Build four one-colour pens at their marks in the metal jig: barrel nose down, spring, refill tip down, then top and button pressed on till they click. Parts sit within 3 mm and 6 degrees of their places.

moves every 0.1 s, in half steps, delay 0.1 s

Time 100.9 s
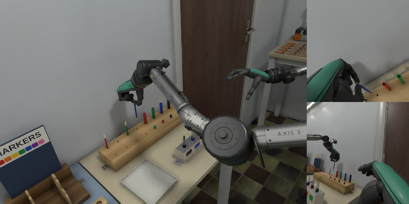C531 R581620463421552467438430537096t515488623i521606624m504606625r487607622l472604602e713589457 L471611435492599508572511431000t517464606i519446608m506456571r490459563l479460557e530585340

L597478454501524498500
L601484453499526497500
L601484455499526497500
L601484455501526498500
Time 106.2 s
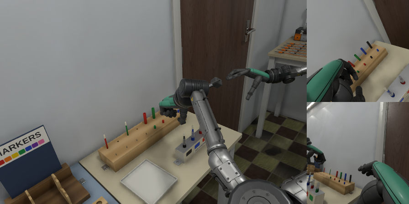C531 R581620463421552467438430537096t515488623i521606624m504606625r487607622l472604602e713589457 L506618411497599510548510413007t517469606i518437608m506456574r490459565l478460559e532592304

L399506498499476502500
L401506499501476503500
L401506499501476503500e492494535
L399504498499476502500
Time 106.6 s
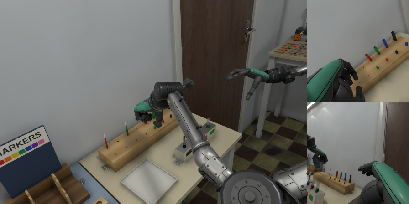C531 R581620463421552467438430537096t515488623i521606624m504606625r487607622l472604602e713589457 L482620411495599509564510424007t517469606i518437608m506456574r490460566l478460559e531592312

L398504500499474502500
L400506501499474502500
L399508498501476504500
L399512498501476504500
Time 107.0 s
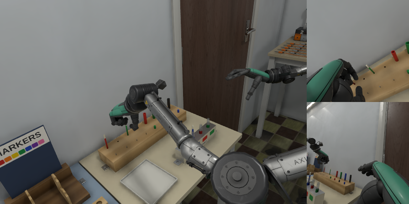C531 R581620463421552467438430537096t515488623i521606624m504606625r487607622l472604602e713589457 L463621410494600507575509435007t517469606i518437608m506456574r490460566l478460559e529590321

L405518498499478504500
L432528501499484504500
L458536500501490503500
L479536499501494503500
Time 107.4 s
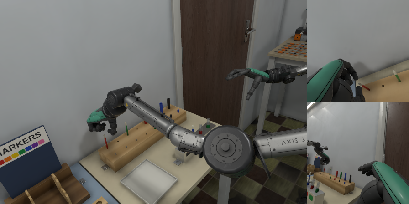C531 R581620463421552467438430537096t515488623i521606624m504606625r487607622l472604602e713589457 L443626410492599506585510448007t517469606i518437608m506456574r490460566l478460559e529585337

L492530499
L500518500
hold
hold
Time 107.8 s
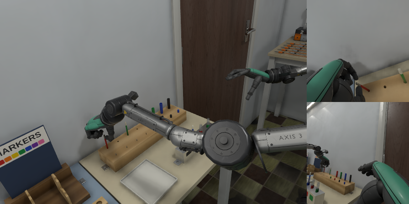C531 R581620463421552467438430537096t515488623i521606624m504606625r487607622l472604602e713589457 L441631410491599506585511449007t517469606i518437608m506456574r490460566l478460559e530586339

hold
Lt500495500i500506499
hold
Li501505500
Li501505500
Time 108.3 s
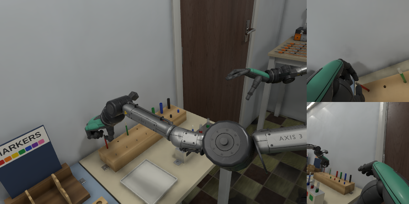C531 R581620463421552467438430537096t515488623i521606624m504606625r487607622l472604602e713589457 L441631410490599506585511449001t517465606i518441608m506456574r490460566l478460559e530586339

Li501505500
Lt500499500i500505500
Lt500502499i500501499
Lt500501499m500500499r500499499l501500499
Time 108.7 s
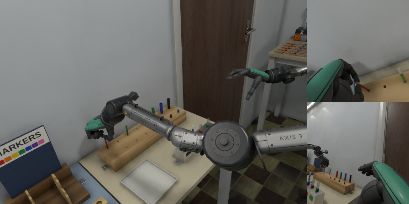C531 R581620463421552467438430537096t515488623i521606624m504606625r487607622l472604602e713589457 L441631410490599506585511449000t517464607i519446608m506456574r490460566l478460559e530586339

Lt500499499i500501499m500500498r500499498
Li500502500l500500498
Lm500500498r500500498l500500499
hold
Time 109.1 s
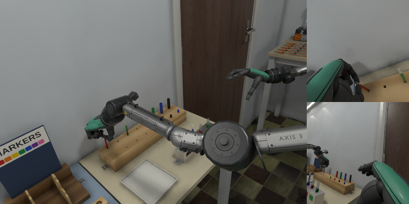C531 R581620463421552467438430537096t515488623i521606624m504606625r487607622l472604602e713589457 L441631410490599506585511449000t517465606i519446608m506456572r490459564l479460558e530586339

hold
hold
L500496500
L500488500
L500474500
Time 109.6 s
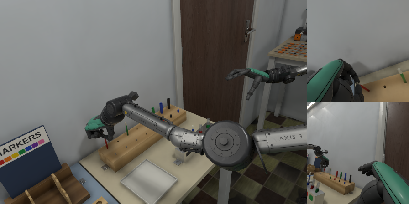C531 R581620463421552467438430537096t515488623i521606624m504606625r487607622l472604602e713589457 L441631410491599506585511449000t517465606i519447608m506456571r490460564l479460558e530586339

L500462500
L502452501
L502444501
L502442501
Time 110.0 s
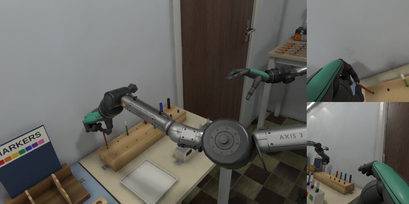C531 R581620463421552467438430537096t515488623i521606624m504606625r487607622l472604602e713589457 L441620410490599506585511449000t517465606i519447608m506456571r490460564l479460558e529583338

L503446499
L521450501500504500500
L551458505500510500500e494506458
L580468509500518500500
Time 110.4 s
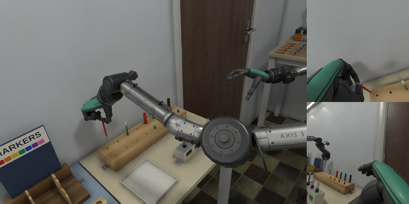C531 R581620463421552467438430537096t515488623i521606624m504606625r487607622l472604602e713589457 L446610410490599506584512446000t517465606i519447608m506456571r490460564l479460558e528582333

L597478509501522498500
L605486509499522497500
L606488512499522497500
L608490513501522498500
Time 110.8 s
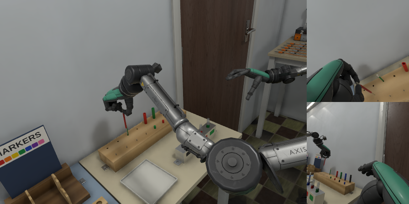C531 R581620463421552467438430537096t515488623i521606624m504606625r487607622l472604602e713589457 L465606412491599507575512435000t517465606i519447608m506456571r490460564l479460558e528586324

L609492511501524498500
L609490511499524497500
L608490513501524498500e502502477
L608490513501524498500
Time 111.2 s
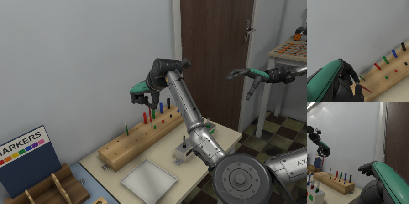C531 R581620463421552467438430537096t515488623i521606624m504606625r487607622l472604602e713589457 L488604415492599509564512424000t517465606i519447608m506456571r490460564l479460558e529589316

L608490513499524497500
L606490512499522497500
L608492513501522498500
L606496512501522498500
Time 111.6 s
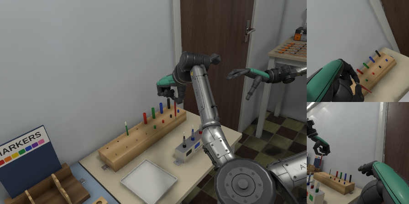C531 R581620463421552467438430537096t515488623i521606624m504606625r487607622l472604602e713589457 L511602418494599510550511414000t517465606i519447608m506456571r490460564l479460558e530589314

L602500511501522498500
L584512508501518498500
L551526505498512499500
L523526502498506499500
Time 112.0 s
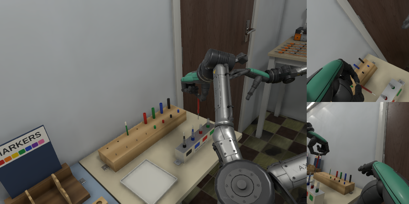C531 R582620463421552467438430537096t515488623i521606624m504606625r487607622l472604602e713589457 L530604420496599511538512408000t517465606i519447608m506456571r490460564l479460558e530592315

hold
hold
hold
L500504500504500501500
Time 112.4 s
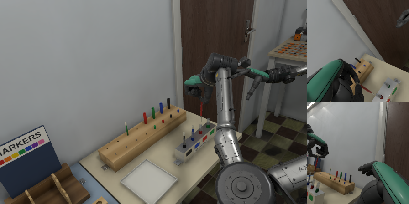C531 R581620463421552467438430537096t515488623i521606624m504606625r487607622l472604602e713589457 L532606420496599510536511407000t517465606i519447608m506456571r490460564l479460558e531593315

L500508500508500503500
L500510500508500503500
L500510500506500502500
L500512500504500501500
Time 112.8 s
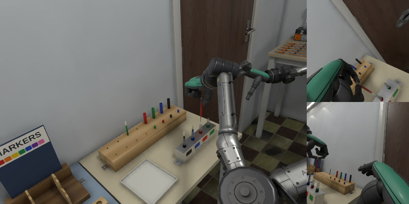C531 R581620463421552467438430537096t515488623i521606624m504606625r487607622l472604602e713589457 L532608420495599514536515408000t517465606i519447608m506456571r490460564l479460558e532594312

L500514500
L501516498
L500516500
L500510500
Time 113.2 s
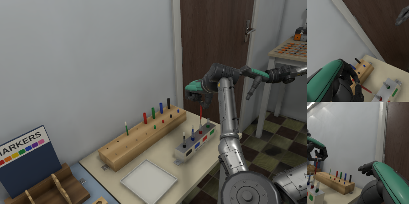C531 R581620463421552467438430537096t515488623i521606624m504606625r487607622l472604602e713589457 L532612421494599516536517408000t517465606i519447608m506456571r490460564l479460558e533595310

hold
hold
hold
L500512500499500497500
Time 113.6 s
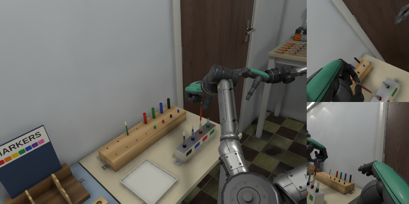C531 R581620463421552467438430537096t515488623i521606624m504606625r487607622l472604602e713589457 L532612421494599516536517408000t517465606i519447608m506456571r490460564l479460558e533595310

L500526500496500494500
L500530500
L498528499
L498530499
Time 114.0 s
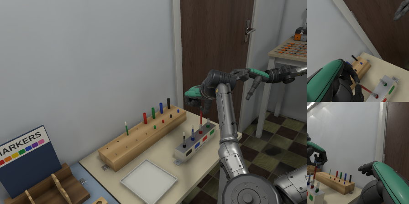C531 R581620463421552467438430537096t515488623i521606624m504606625r487607622l472604602e713589457 L532618421497599514536514408000t517465606i519447608m506456571r490460564l479460558e534597310

L500536500e503504491
L500536500
L500534500
L501530498
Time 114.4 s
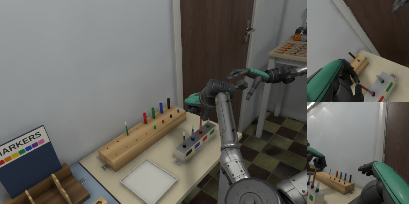C531 R581620463421552467438430537096t515488623i521606624m504606625r487607622l472604602e713589457 L531624421497599514536514408000t517465606i519447608m506456571r490460564l479460558e534598309

L500524500
L500516500
L502508501
L500502500
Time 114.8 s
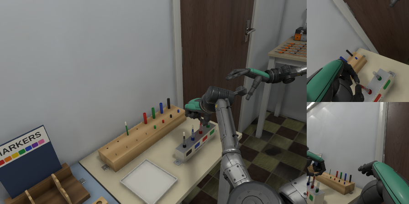C531 R581620463421552467438430537096t515488623i521606624m504606625r487607622l472604602e713589457 L532629421497599514536514408000t517465606i519447608m506456571r490460564l479460558e535599308

hold
hold
L500500500t500499500
L500502500t500499500i500501500
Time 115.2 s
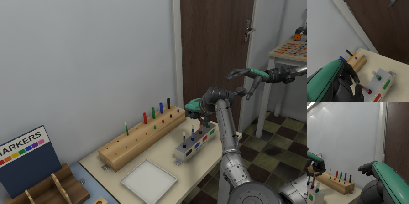C531 R581620463421552467438430537096t515488623i521606624m504606625r487607622l472604602e713589457 L532629421497599514536514408000t517465606i519447608m506456571r490460564l479460558e536599308

Lt500501500i500499500
L501496498t500502500i500498500
L501476498t500503500i500497500
L498456499t500503500i499497500
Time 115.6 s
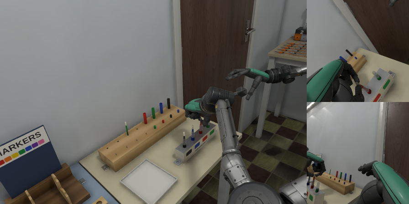C531 R581620463421552467438430537096t515488623i521606624m504606625r487607622l472604602e713589457 L532629420497599514536514408000t517466606i519445608m506456571r490460564l479460558e536600307

L489450502500498500500t500504500i499492500m500500501r500500501l500500501
L475454504500496500500t500502500m500500502r500500502
L445468506498488499500t501500500
L416484509498482499500m500500502l500500501
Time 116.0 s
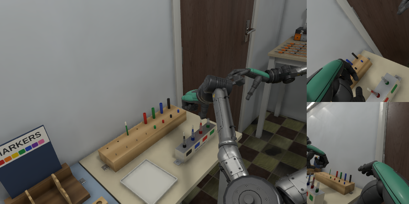C531 R582620463421552467438430537096t515488623i521606624m504606625r487607622l472604602e713589457 L528619421496599514539514409008t517470606i518438608m506456573r490460565l478460558e534597309

L403498510498480499500t500499500r500500501
L399502511500478500500
L397504510499478502500
L397506510499478502500l501501500
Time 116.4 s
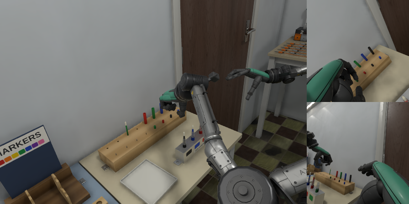C531 R581620463421552467438430537096t515488623i521606624m504606625r487607622l472604602e713589457 L504619423495599512554512417007t517469606i518437608m506456574r490460566l478460559e532595316

L397508510499478502500
L397508510499478502500
L399506511499478502500
L399508511499478502500
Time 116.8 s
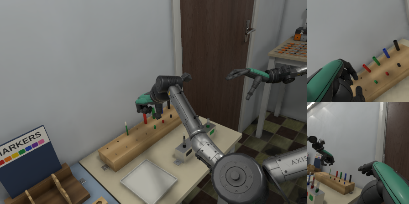C531 R581620463421552467438430537096t515488623i521606624m504606625r487607622l472604602e713589457 L482621425494599510567512426007t517469606i518437608m506456574r490460566l479461559e531594325

L399512511499478502500
L403518510499478502500
L425528508499484502500
L454536505499490502500
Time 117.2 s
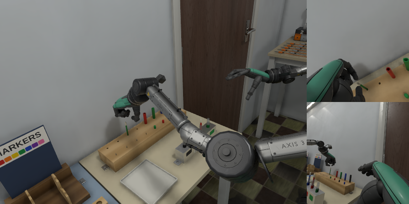C531 R581620463421552467438430537096t515488623i521606624m504606625r487607622l472604602e713589457 L463624427493599508576511436007t517469606i518437608m506456574r490460566l479461559e531591335

L478536501
L494532500
L498520499
hold
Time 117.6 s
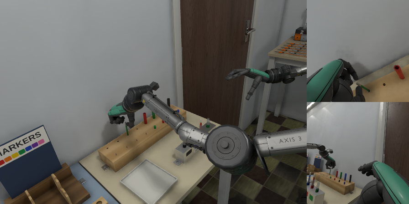C531 R581620463421552467438430537096t515488623i521606624m504606625r487607622l472604602e713589457 L459631427492599508578511438007t517469606i518437608m506456574r490460566l479461559e532591340

hold
hold
Lt500495500i500506499
hold
Li501505500
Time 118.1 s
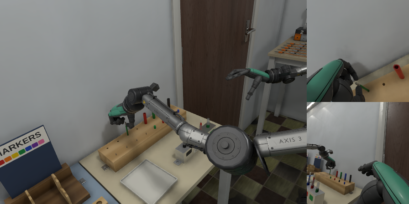C531 R581620463421552467438430537096t515488623i521606624m504606625r487607622l472604602e713589457 L459631427492599508578511438003t517466606i518440608m506456574r490460566l479461559e532591340

Li501505500
Li501505500
Lt500499500i500505500
Lt500502499i500501499
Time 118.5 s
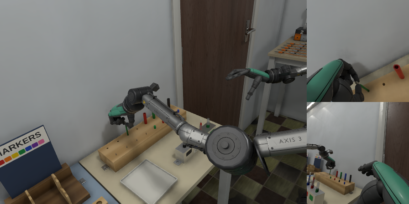C531 R581620463421552467438430537096t515488623i521606624m504606625r487607622l472604602e713589457 L459631427492599508578511438000t517464606i519445608m506456574r490460566l479461559e532591340

Lm500500499r500500499l500499499
Lm500500498r500500498
Lt500498500i500502500l500500499
Lm500500498l500500499
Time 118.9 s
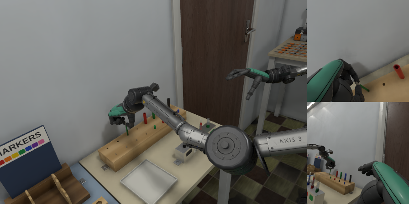C531 R581620463421552467438430537096t515488623i521606624m504606625r487607622l472604602e713589457 L459631427492599508578511438000t517466606i519446607m507456573r490460565l479461558e532591340

Li500501500r500500499
hold
hold
L502494501
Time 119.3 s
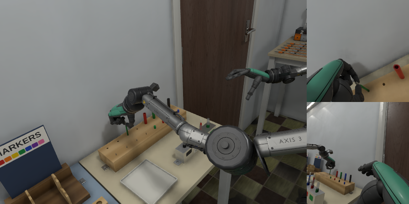C531 R581620463421552467438430537096t515488623i521606624m504606625r487607622l472604602e713589457 L459631427492599508578511438000t517465606i519446608m507456571r490460564l479461558e532591340

L502488501
L500476500e493486495
L501462498
L501450498
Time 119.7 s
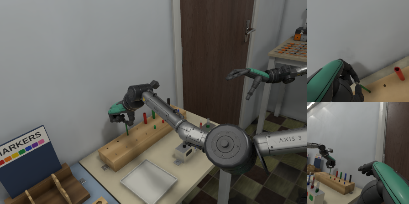C531 R581620463421552467438430537096t515488623i521606624m504606625r487607622l472604602e713589457 L459628427492599508578511438000t517465606i519446608m507456571r490460564l479461558e532590340

L500444500
L502442501
L504444501
L523452500500504500500
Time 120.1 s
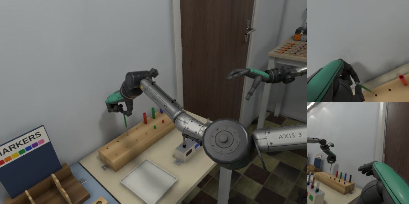C531 R581620463421552467438430537096t515488623i521606624m504606625r487607622l472604602e713589457 L459616427492599508578511438000t517465606i519446608m507456571r490460564l479461558e530586340

L555456500500510500500
L583466499500514500500
L599476501500518500500
L608484500500520500500
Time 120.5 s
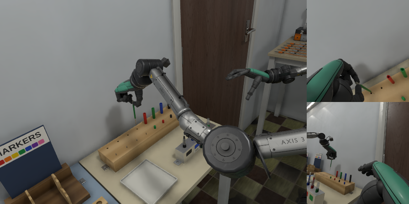C531 R581620463421552467438430537096t515488623i521606624m504606625r487607622l472604602e713589457 L472607428491599509573512432000t517465606i519446608m507456571r490460564l479461558e529586335

L610488501498522499500
L612490501498522499500e500508470
L612490501501520498500
L612490501501520498500
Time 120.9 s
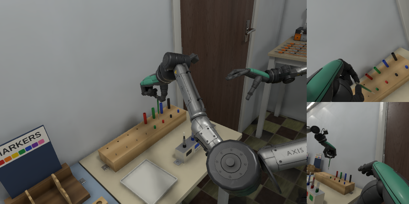C531 R581620463421552467438430537096t515488623i521606624m504606625r487607622l472604602e713589457 L499604428492599510560513421000t517465606i519446608m507456571r490460564l479461558e530590325

L612490501499522497500
L611488503498522499500
L611488503500522500500
L611494503501520498500
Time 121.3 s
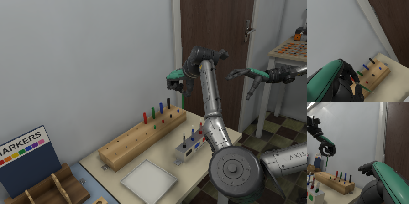C531 R581620463421552467438430537096t515488623i521606624m504606625r487607622l472604602e713589457 L519602429493599511549513414000t517465606i519446608m507456571r490460564l479461558e530592324

L608500500499520497500
L587512501498516499500
L553526500500510500500
L523526500
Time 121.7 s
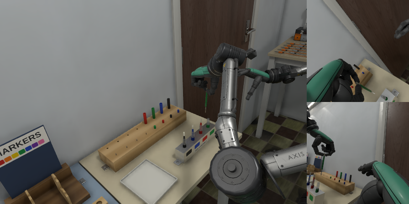C531 R582620463421552467438430537096t515488623i521606624m504606625r487607622l472604602e713589457 L540605429494599511537513408000t517465606i519446608m507456571r490460564l479461558e532595326

L508512501501502498500
L502502501
hold
hold
L498504499498500499500
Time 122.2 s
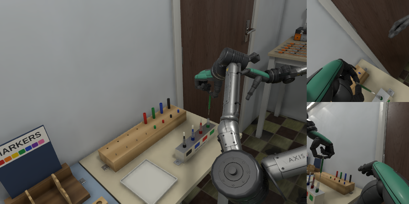C531 R581620463421552467438430537096t515488623i521606624m504606625r487607622l472604602e713589457 L542606429495599512536513408000t517465606i519446608m507456571r490460564l479461558e532596326

L498510499496500499500
L500512500
L500512500499500497500
L500512500
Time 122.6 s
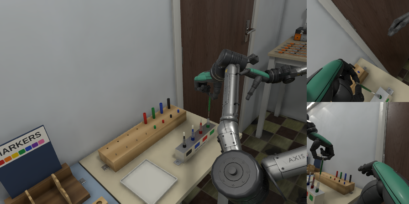C531 R581620463421552467438430537096t515488623i521606624m504606625r487607622l472604602e713589457 L541609429496599510536510407000t517465606i519446608m507456571r490460564l479461558e533597326

L498512499
L500514500
L500516500
L500510500
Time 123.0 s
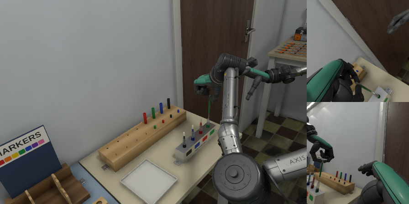C531 R581620463421552467438430537096t515488623i521606624m504606625r487607622l472604602e713589457 L541612429497599510536510407000t517465606i519446608m507456571r490460564l479461558e533598325

hold
hold
L500512500497500501500
L500526500
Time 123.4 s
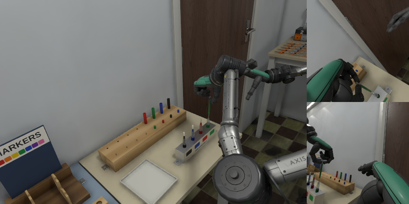C531 R582620463421552467438430537096t515488623i521606624m504606625r487607622l472604602e713589457 L541613429496600509536510407000t517465606i519446608m507456571r490460564l479461558e533598325

L500530500
L500528500e501502490
L498532499
L498536499
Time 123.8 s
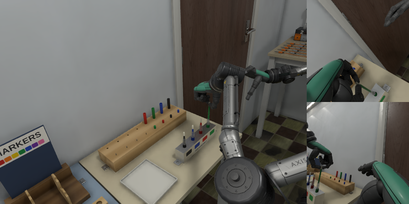C531 R581620463421552467438430537096t515488623i521606624m504606625r487607622l472604602e713589457 L541619429496600509536509407000t517465606i519446608m507456571r490460564l479461558e534599323

L501538498
L501534498
L500528500
L498522499
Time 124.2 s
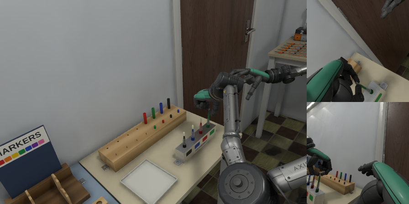C531 R581620463421552467438430537096t515488623i521606624m504606625r487607622l472604602e713589457 L541627429496600509536509407000t517465606i519446608m507456571r490460564l479461558e535601321

L500516500
L500510500
L500504500
hold
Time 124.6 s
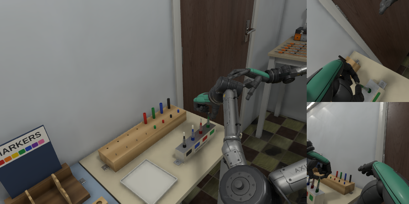C531 R581620463421552467438430537096t515488623i521606624m504606625r487607622l472604602e713589457 L541630429496600509536509407000t517465606i519446608m507456571r490460564l479461558e536603320

hold
L501500498
Lt500499500
L500500500t500501500i500499500
L500496500t500502500i500498500
L500482500t500503500i500498500
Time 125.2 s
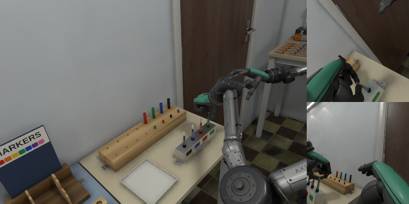C531 R581620463421552467438430537096t515488623i521606624m504606625r487607622l472604602e713589457 L541630429496600509536509407000t517465606i519446608m507456571r490460564l479461558e536603320

L500468500t500503500i499497500
L500464500t500507500i499491500m500500501r500500501l500500501
L500468500t500505500i499491500m500500502r500500502
L500480500t500502500
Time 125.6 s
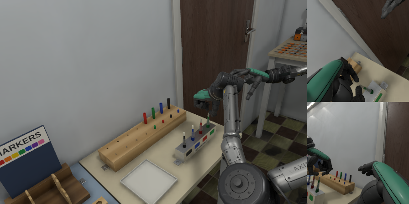C531 R581620463421552467438430537096t515488623i521606624m504606625r487607622l472604602e713589457 L541625429496600509536509407005t517469606i518441608m507456572r490460564l479461558e535601321

Lm500500502l500500501
hold
hold
Lt500501501i500499502
Lt501507509i499491511m499499512
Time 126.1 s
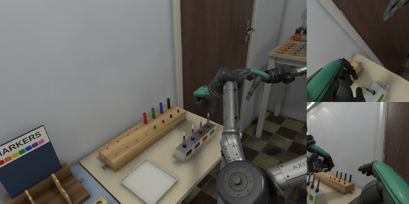C531 R581620463421552467438430537096t515488623i521606624m504606625r487607622l472604602e713589457 L541622429496600509536509407011t517471606i518435608m507456574r490460566l478461559e535601322

Lt501521517i501475517m498486534
Lt501532515i504467513m499464546
Lt499532507i505473504m501443536
Lt498520501i505487500m502452516
